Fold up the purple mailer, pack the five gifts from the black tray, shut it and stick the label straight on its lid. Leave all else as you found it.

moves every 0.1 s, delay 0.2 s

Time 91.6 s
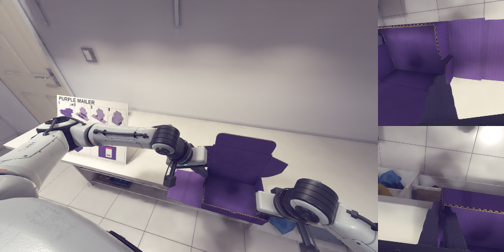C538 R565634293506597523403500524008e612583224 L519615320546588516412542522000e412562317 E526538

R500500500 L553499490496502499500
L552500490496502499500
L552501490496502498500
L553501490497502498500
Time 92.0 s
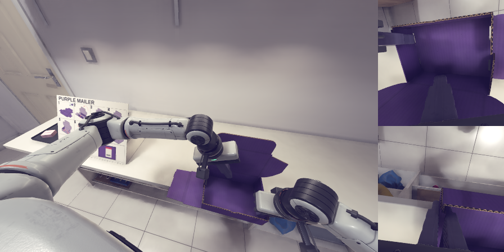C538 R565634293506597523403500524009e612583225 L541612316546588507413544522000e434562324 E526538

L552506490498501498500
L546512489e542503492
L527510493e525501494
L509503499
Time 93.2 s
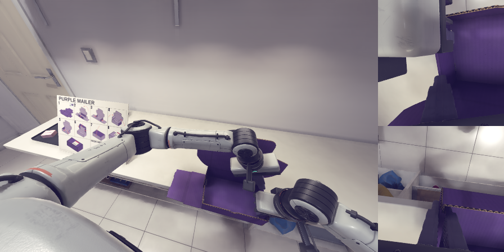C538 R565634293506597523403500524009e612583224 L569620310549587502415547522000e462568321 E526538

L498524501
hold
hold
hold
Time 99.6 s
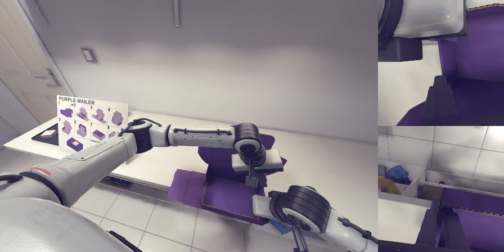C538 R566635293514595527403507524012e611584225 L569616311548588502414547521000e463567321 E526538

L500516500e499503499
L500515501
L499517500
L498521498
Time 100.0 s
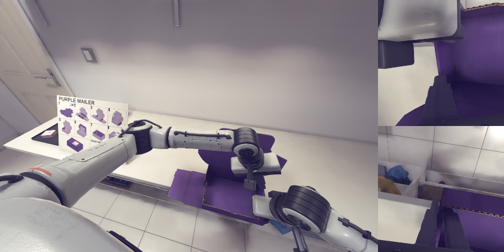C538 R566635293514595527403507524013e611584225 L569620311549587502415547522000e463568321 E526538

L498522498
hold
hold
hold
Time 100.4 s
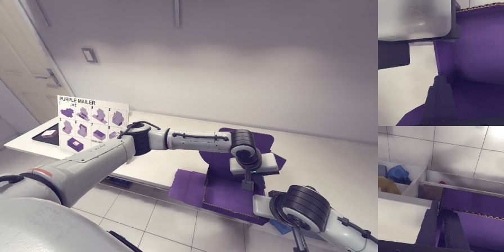C538 R567635294514595527403507524013e612584225 L570620311551586502416550522000e462569321 E526538

L499511499
L498500499
L493486500
L485475501502501502514
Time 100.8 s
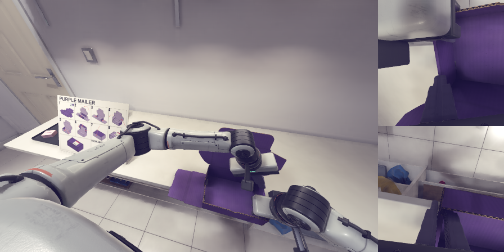C538 R566635294514595527403507524012e612584225 L570620311551586502416549521000e462569321 E526538

L468480502506500506508
L452492503509498511514e482482509
L446498503511498513500e482482508
L445499503512498514515e485485506
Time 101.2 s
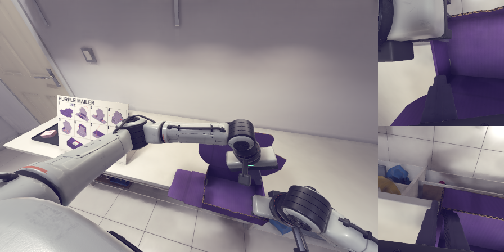C538 R566635293513595527403507524012e611584225 L561613311545589505413543523000e458564323 E526538

L445502504512498515500e489488504
L445507504513498515524e491489503
L447511503512498514500
L452515503511498513500
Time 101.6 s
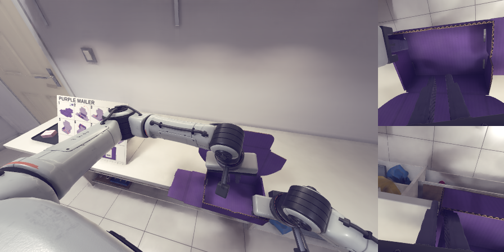C538 R566635293514595527403507524012e611584225 L537612313527594523406521526023e450557326 E526538

L468526505507498509500
L486535506
L496537508
L501532509500500500497
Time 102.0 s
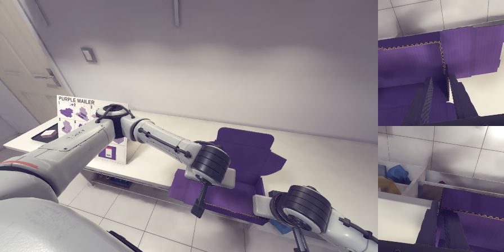C538 R566635293514595527403507524012e611584225 L518619314510592538403501525032e446558326 E526538

L501519506500500500496
L500506502
hold
hold
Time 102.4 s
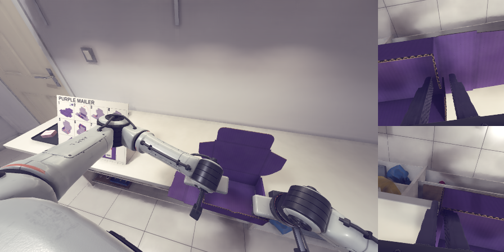C538 R566635293514595527403507524012e611584225 L517632317509592538403499525032e444564324 E526538

L501500500500500500497
hold
L500500500500500500497
hold
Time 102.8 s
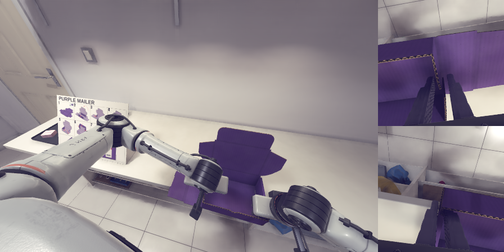C538 R566635293514595527403507524012e611584225 L517633317509592538403500525025e444564324 E526538

L500500500500500500497
Le500495502
L500500500500500500497
hold
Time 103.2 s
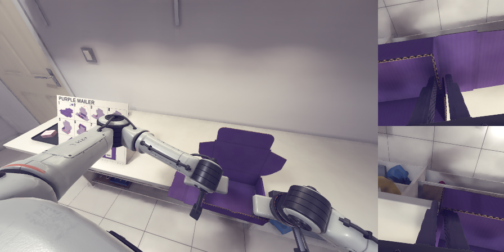C538 R566635293514595527403507524012e611584225 L517632317509592538403500525019e444564324 E526538

L500501500499500500497
hold
L500500500500500500497
hold
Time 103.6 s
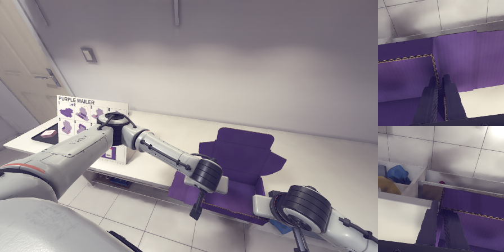C538 R566635293514595527403507524012e611584225 L517633317509592538403500525013e444562325 E526538

L501500500500500500497
hold
L500500500500500500497
hold
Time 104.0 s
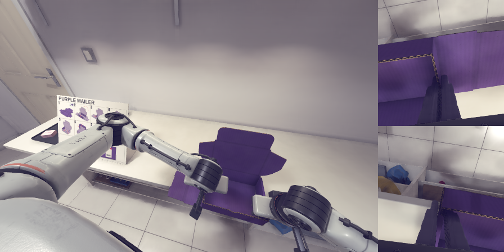C538 R566635293514595527403507524012e611584225 L517633317509592538403500525003e444563325 E526538

hold
L500500500500500500508
hold
L500501500
L500504500
L500508500
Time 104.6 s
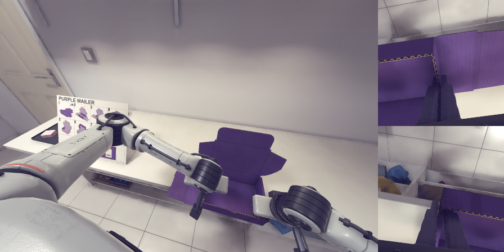C538 R566635293514595527403507524012e611584225 L517633317510592538403500525002e444563325 E526538

L499511501
L499513501
L499511500
hold
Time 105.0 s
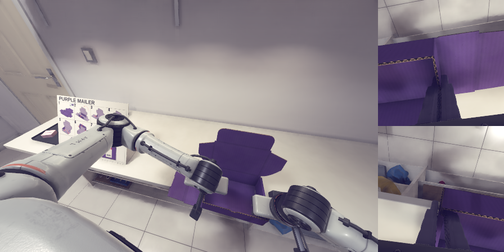C538 R566635293513595527403507524012e611584225 L518634318510592538403500525003e444563325 E526538

hold
R500501500499500499507 L498506500
hold
hold
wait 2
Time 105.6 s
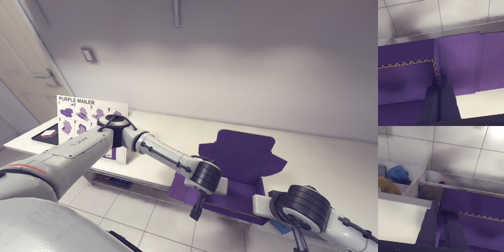C538 R566635293514595527403507524012e611584225 L518635318510592538403500525003e444564324 E526538

hold
R501500501500500499500 L499507500
L499508500
hold
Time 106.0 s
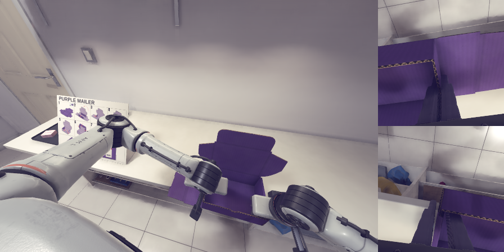C538 R566635293514595526403508524019e611584226 L518635318510592538403500525003e444564324 E526538

L498506500
hold
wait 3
R499499500
hold
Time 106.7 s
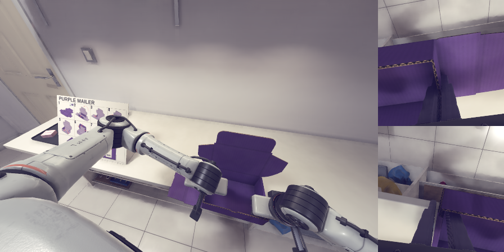C538 R566635293515595526403508524019e611584226 L518636318510592538403500525003e444564324 E526538

hold
R500500500
hold
R500500500500500500497
R500500500500500500496
hold
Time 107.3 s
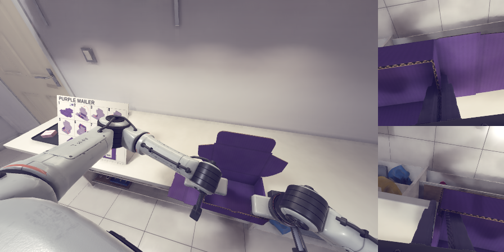C538 R566635293515595526403508524019e611584226 L518636318510592538403500525003e443564324 E526538

hold
R500501500500500500497
hold
R500500501500500500497
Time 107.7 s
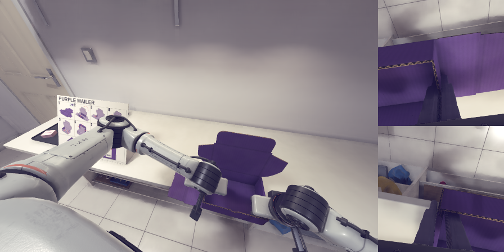C538 R566635293515595526403508524013e611584226 L518636318510592538403500525003e443564324 E526538

hold
R500501500
hold
hold
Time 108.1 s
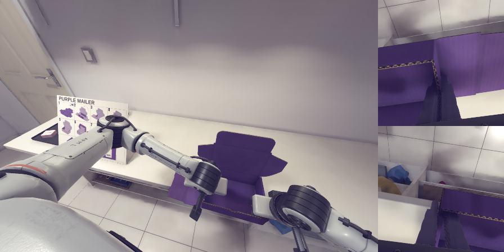C538 R566634293514595527403507524012e611584226 L518636318510592538403500525003e443564324 E526538

L499503499500500501515
L499501499500500501511
L499500499
L499497499499500500513
L499483494492500502500
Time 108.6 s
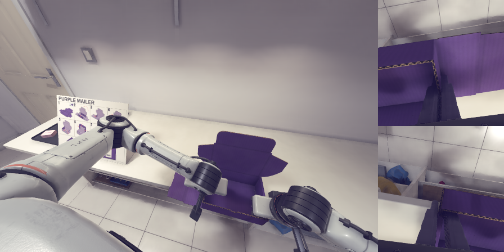C538 R566635293513595527403507524012e611584225 L517636318509592538403500525003e443564324 E526538

L499469491485500504495
L500464494482500505500
L500468499482500506484
L500481501485500505500
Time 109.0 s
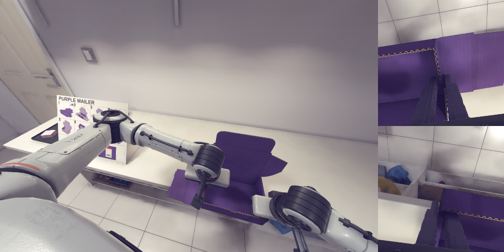C538 R566634293514595527403507524012e611584225 L517627315506597524403500525015e443561325 E526538

L501492500489500502500
L501497500
L501500500499500500500
R501502499498500497508 L500505500
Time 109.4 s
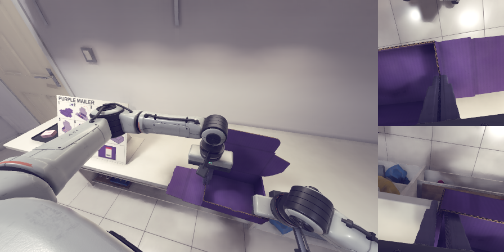C538 R565634293512595528403505524014e611584225 L517620315501600504403500525002e443557326 E526538

L500511500
L500515500e499504499
L500514500e500504499
L499509500e499504499
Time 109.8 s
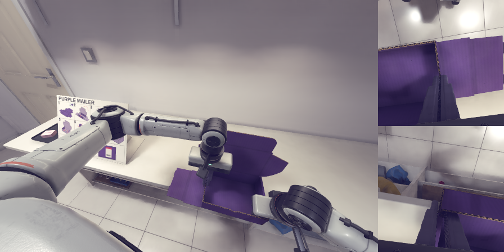C538 R566634293513595527403507524012e611584225 L517624315501600503403500525002e443558326 E526538

Le499504499
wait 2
L499504499
L499502499499500501514
L499502499499500500510
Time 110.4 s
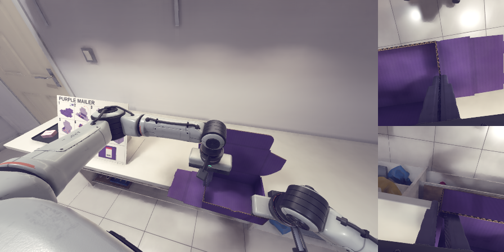C538 R566635293514595526403508524013e611584226 L517625315501600504403500525002e443558326 E526538

hold
L499502499
L499500499
L500493501499500501500
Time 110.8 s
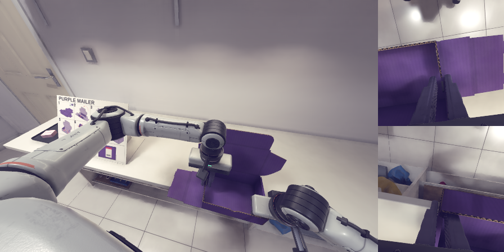C538 R566635293514595526403508524013e611584226 L517625315501600504403500525016e443558326 E526538

L501488504498500501488
L501491504
L501497503498500500500
hold
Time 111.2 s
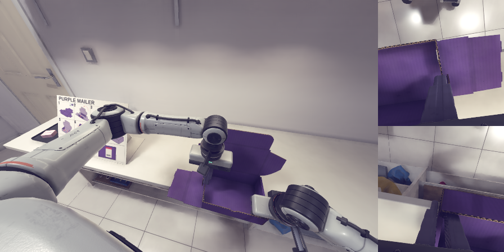C538 R566635293514595526403508524013e611584226 L517621316500600502403500525000e443557326 E526538

L500501500
L500506500
L499512500
L499514500
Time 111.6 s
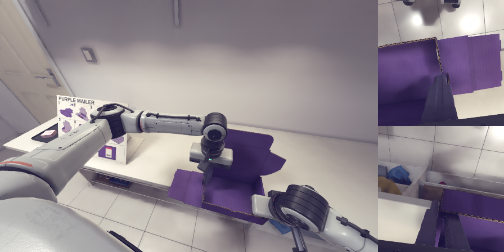C538 R566635293514595526403508524013e611584226 L518621316500600500403500525000e443557326 E526538

L500513501
L500510499
hold
L499505498
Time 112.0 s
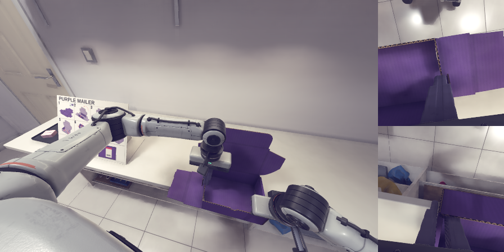C538 R566635293514595526403508524013e611584226 L518626317500600500403500525000e443559326 E526538

hold
hold
R500500500500500499506
hold
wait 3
